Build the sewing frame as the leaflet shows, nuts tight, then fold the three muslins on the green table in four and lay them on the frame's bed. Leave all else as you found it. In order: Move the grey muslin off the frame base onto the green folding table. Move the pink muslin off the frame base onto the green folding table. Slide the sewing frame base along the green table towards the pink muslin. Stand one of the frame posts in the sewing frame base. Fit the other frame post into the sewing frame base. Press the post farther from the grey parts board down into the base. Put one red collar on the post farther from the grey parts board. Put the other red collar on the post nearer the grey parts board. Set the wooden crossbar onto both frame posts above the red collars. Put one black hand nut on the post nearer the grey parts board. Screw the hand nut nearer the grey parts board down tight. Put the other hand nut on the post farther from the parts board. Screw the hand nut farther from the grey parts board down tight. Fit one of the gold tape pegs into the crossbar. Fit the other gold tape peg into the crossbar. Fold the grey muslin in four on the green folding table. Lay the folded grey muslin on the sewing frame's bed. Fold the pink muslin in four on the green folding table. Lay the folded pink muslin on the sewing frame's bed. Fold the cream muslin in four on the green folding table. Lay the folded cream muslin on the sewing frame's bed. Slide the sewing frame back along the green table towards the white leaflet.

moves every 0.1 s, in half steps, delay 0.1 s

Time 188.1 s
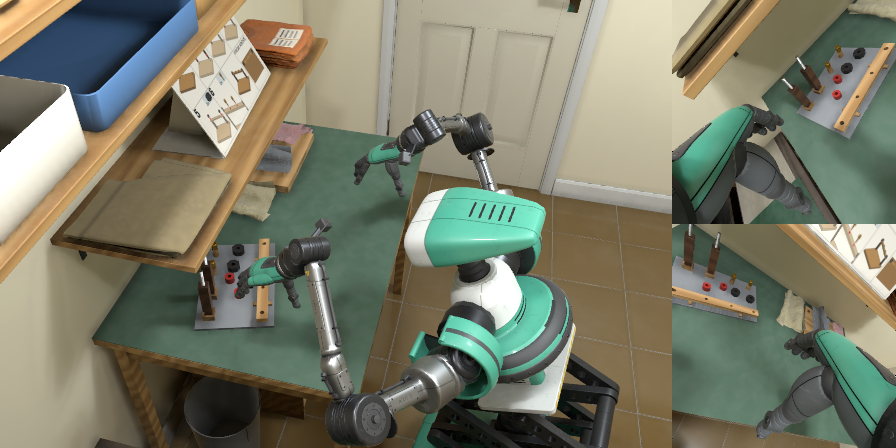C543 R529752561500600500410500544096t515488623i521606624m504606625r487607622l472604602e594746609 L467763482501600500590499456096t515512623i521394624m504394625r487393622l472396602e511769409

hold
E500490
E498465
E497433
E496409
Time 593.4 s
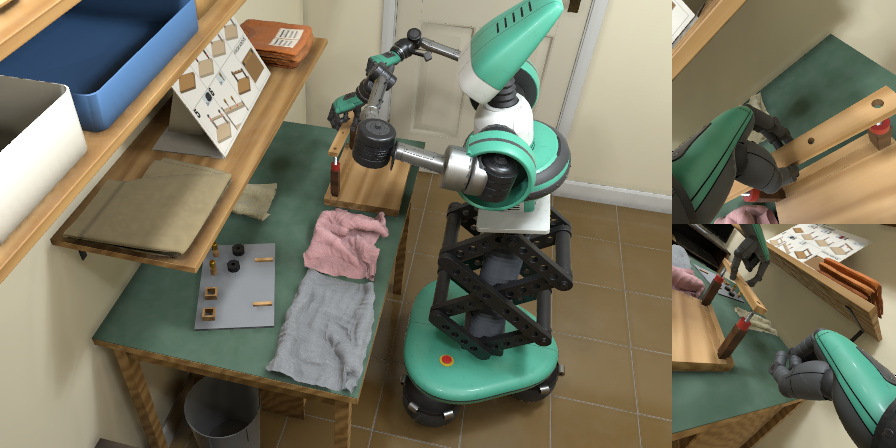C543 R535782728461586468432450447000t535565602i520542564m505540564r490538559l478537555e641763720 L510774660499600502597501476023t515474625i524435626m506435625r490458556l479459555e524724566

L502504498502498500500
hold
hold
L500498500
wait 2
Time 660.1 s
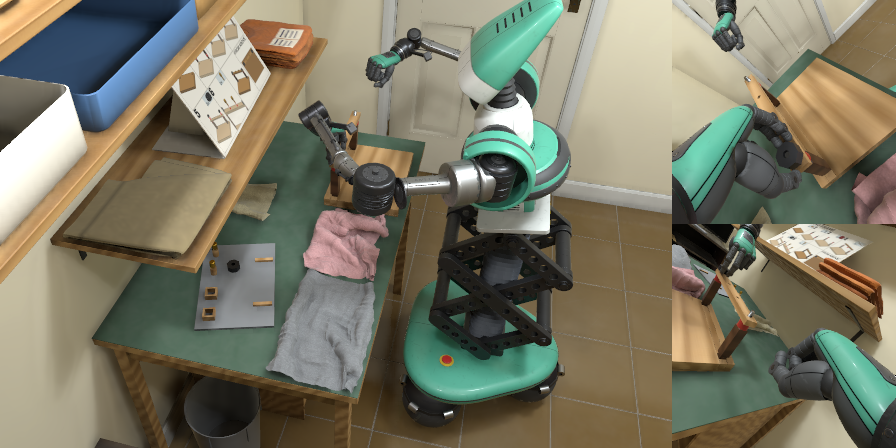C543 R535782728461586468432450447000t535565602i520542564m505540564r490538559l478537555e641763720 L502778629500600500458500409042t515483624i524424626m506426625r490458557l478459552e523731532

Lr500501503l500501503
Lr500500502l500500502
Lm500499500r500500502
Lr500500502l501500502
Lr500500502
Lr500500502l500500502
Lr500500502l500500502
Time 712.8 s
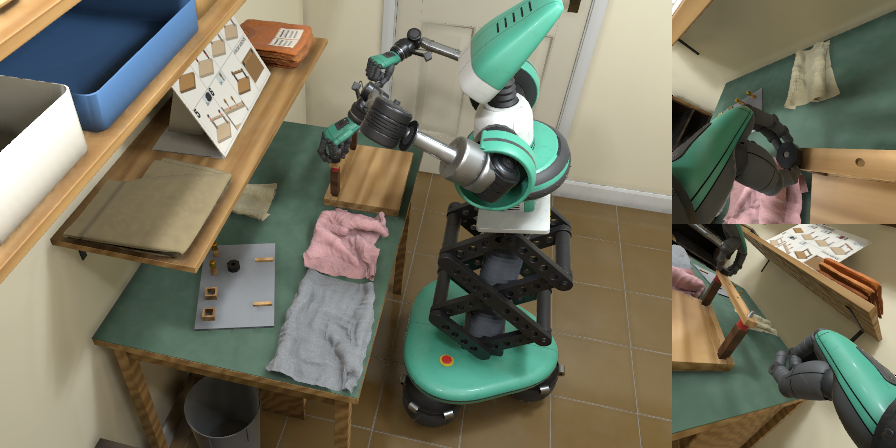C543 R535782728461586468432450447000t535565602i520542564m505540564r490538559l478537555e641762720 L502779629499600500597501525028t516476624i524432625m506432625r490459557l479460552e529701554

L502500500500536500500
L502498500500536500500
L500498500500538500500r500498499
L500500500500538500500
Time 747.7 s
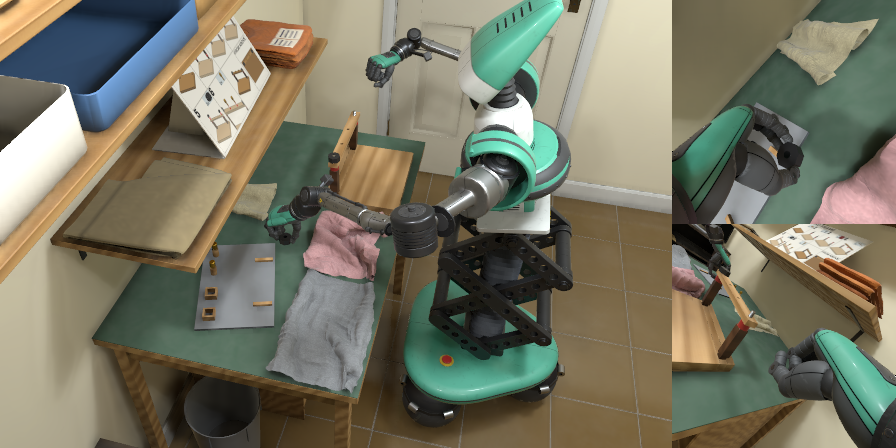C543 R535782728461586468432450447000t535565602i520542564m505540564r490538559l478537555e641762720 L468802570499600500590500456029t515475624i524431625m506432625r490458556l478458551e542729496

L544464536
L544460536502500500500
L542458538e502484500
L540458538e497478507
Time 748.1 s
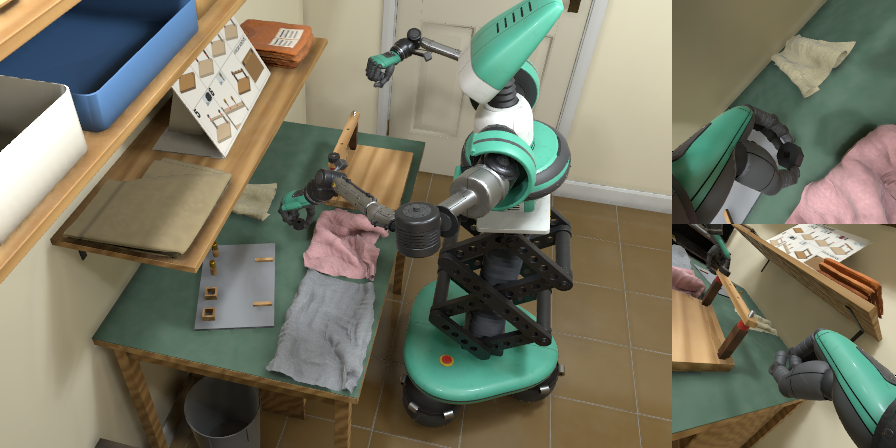C543 R535782728461586468432450447000t535565602i520542564m505540564r490538559l478537555e641762720 L477795577499600501590501456029t515475624i524431625m506432625r490458556l478458551e544728495

L537456541
L537458541
L533462543
L530464546
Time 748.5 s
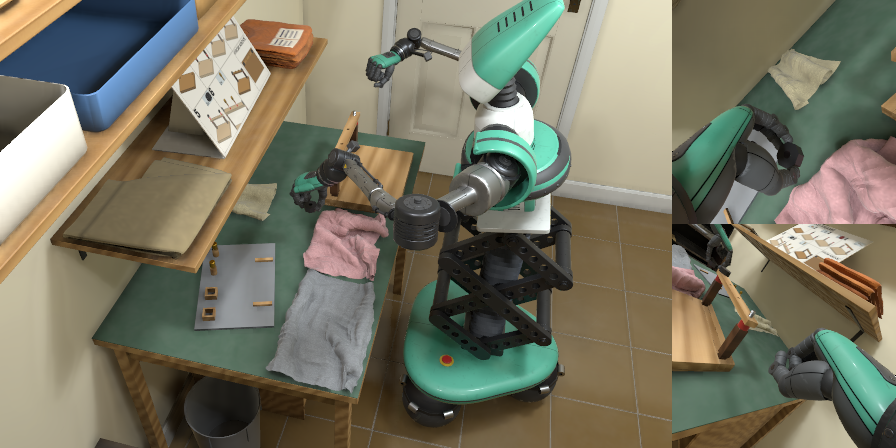C543 R535782728461586468432450447000t535565602i520542564m505540564r490538559l478537555e641762720 L485786586499600501590501456029t515475624i524431625m506432625r490458556l478458551e543724496

L528464546
L528466546
L526464549e481470535
L527464553e480468538
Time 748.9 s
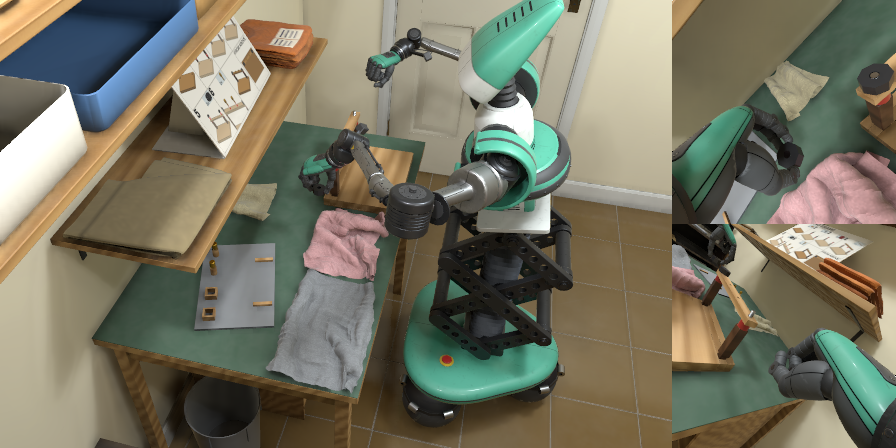C543 R535782728461586469432450447000t535565602i520542564m505540564r490538559l478537555e641762720 L491779595500600501590500456029t515475624i524431625m506432625r490458556l478458551e539721501

L525462553t502490498i499506499r500499499
L525464553
L523466555
L523470555
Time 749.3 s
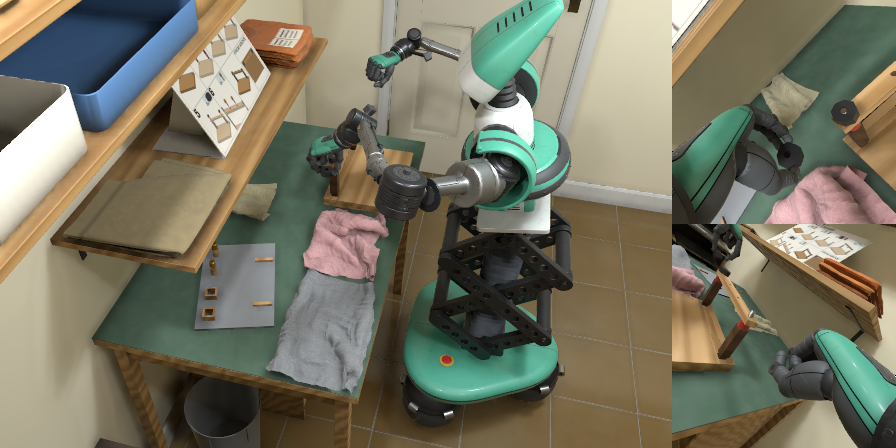C543 R535782728461586469432450447000t535565602i520542564m505540564r490538559l478537555e641762720 L496772606500600500590500456029t516476624i524431626m506432625r490457556l478458551e535715509

L521474557
L521478557e484474555
L519486558
L517492558
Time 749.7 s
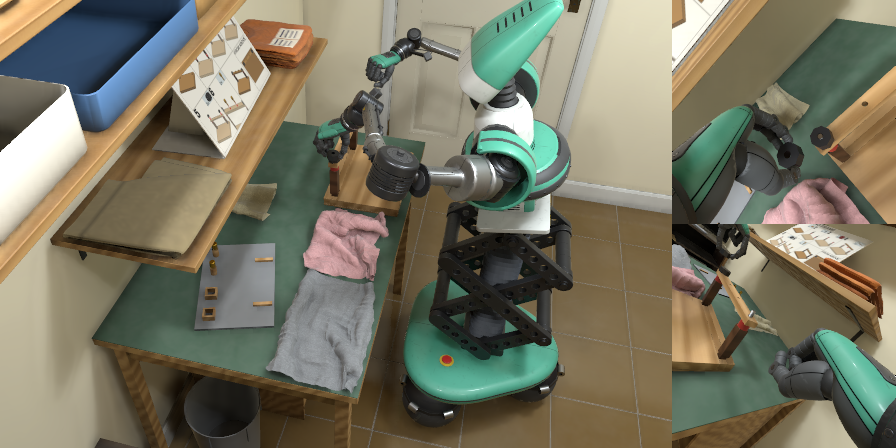C543 R535782728461586469432450447000t535565602i520542564m505540564r490538559l478537555e641762720 L501767618500600500590500456029t516476624i524431626m506432625r490457556l478458551e531710520

L516496560
L516498560
L516500560
L516500562e494488562
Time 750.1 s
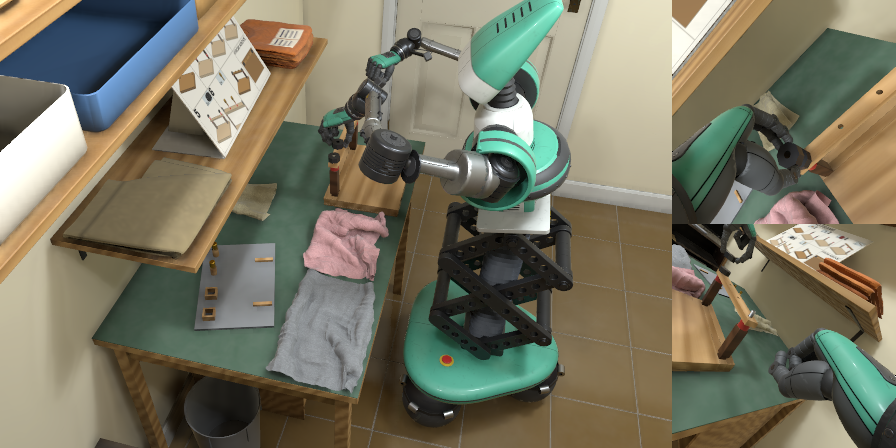C543 R535782728461586469432450447000t535565602i520542564m505540564r490538559l478537555e641762720 L504766631500600500590500456029t516476624i524431626m506432625r490457556l478458551e528708532

L516498564
L516498564
L516500562
L514500563
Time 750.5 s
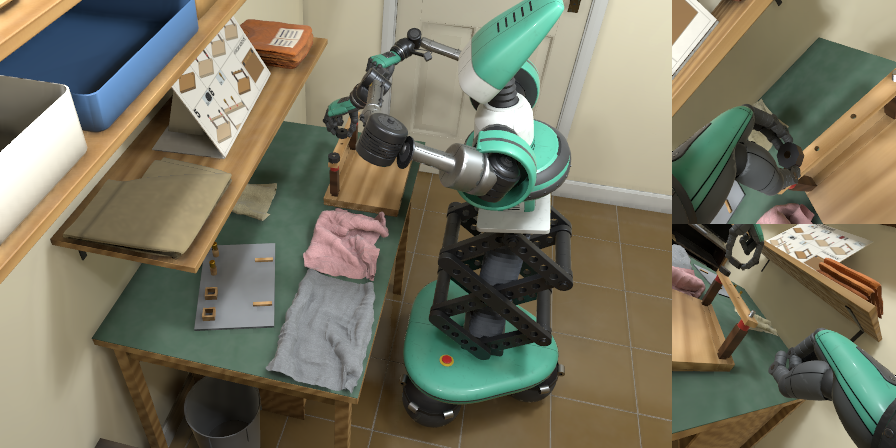C543 R535782728461586469432450447000t535565602i520542564m505540564r490538559l478537555e641762720 L508766644500600500590500456029t516476624i524431626m506432625r490457556l478458551e527706545

L514498565
L516498564e508500564
L516498562e513496567
L514500563500500502500
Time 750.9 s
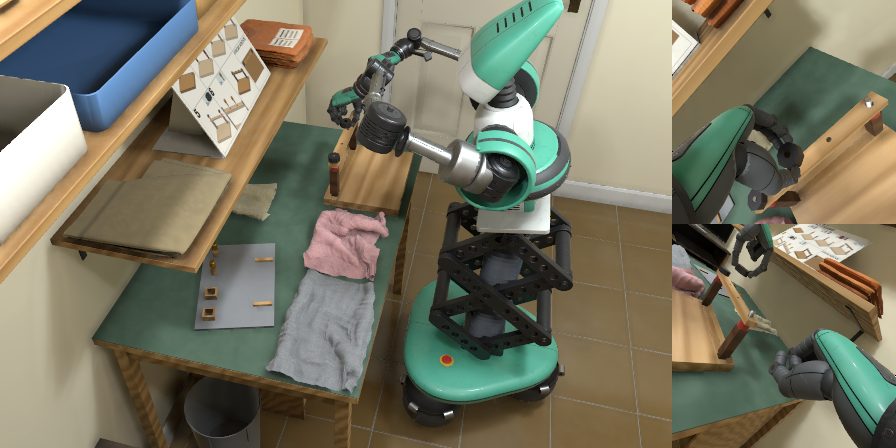C543 R535782728461586469432450447000t535565602i520542564m505540564r490538559l478537555e641762720 L511766657500600500590500456029t516476624i524431626m506432625r490457556l478458551e527707558

L514500563t500490498i499506498m500505499
L516506562
L516506560e509528559
L513506559e509542555
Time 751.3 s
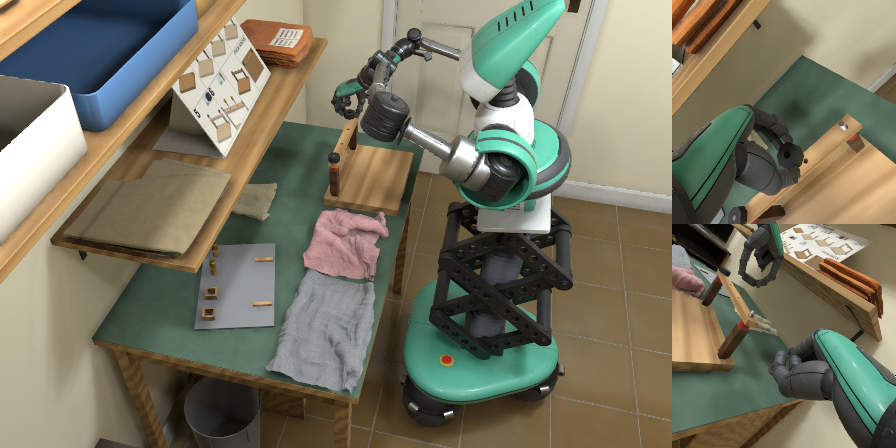C543 R535782728461586469432450447000t535565602i520542564m505540564r490538559l478537555e641762720 L514767670500600500590500456029t516476624i524432625m506432625r490457556l478458551e530708572

L512508553e508548549
L512506549e511542547
L513508543e513538543
L510510537e514530536
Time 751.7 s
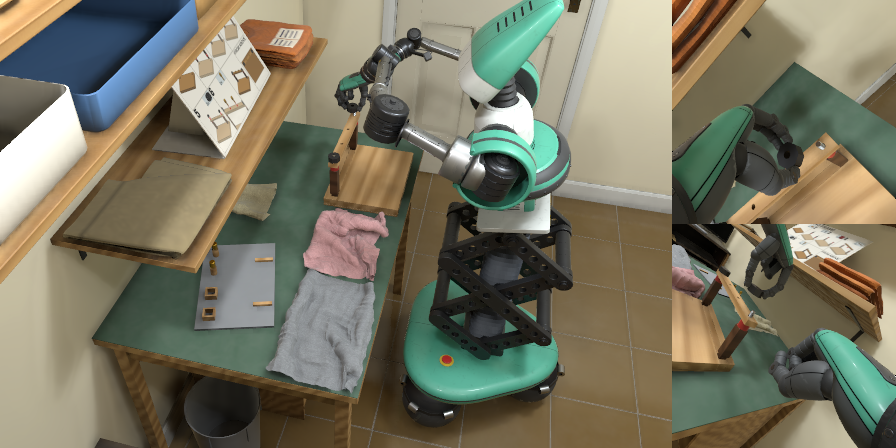C543 R535782728461586469432450447000t535565602i520542564m505540564r490538559l478537555e641762720 L517769681500600500590500456029t516476624i524432625m506432625r490457556l478458551e532717582

L507506531e515516530
L506504527e516506526
L507504521
L504502515
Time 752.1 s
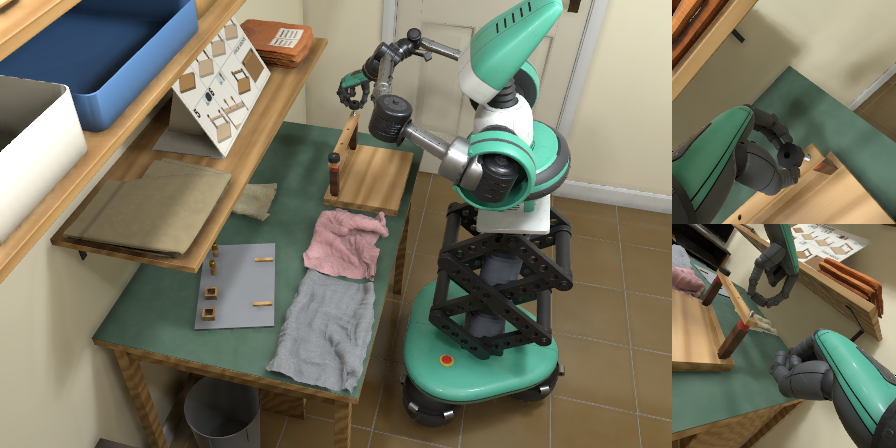C543 R535782728461586468432450447000t535565602i520542564m505540564r490538559l478537555e641762720 L518770688500600500590500456029t516476624i524432625m506432625r490457556l478458551e536721589

L501502508
hold
hold
hold
L500502500
